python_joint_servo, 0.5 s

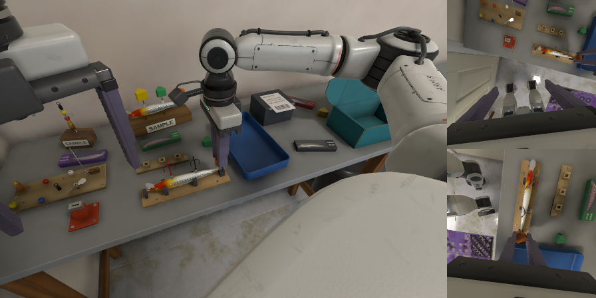R joints 96 66 -92 113 93 -92 -22, 414 -314 914, 0 0 -100, 93 -37 0, 26. L joints 119 6 -87 87 -61 97 -96, 371 -39 1085, 0 0 -100, 0 -100 0, 128. Torso joints 322. Base. Camera 130 -57 1297, 53 -51 -68, -69 -72 0
right.servo_j([1.668, 1.157, -1.600, 1.966, 1.629, -1.611, -0.379])
right.gripper.move(0.026)
left.servo_j([2.082, 0.108, -1.523, 1.524, -1.065, 1.687, -1.682])
left.gripper.move(0.128)
torso.move(0.322)
base.move(0.000, 0.000, 0.000)

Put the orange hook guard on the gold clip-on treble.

right.servo_j([1.661, 1.154, -1.603, 1.965, 1.623, -1.604, -0.378])
right.gripper.move(0.043)
left.servo_j([2.081, 0.108, -1.524, 1.525, -1.066, 1.686, -1.681])
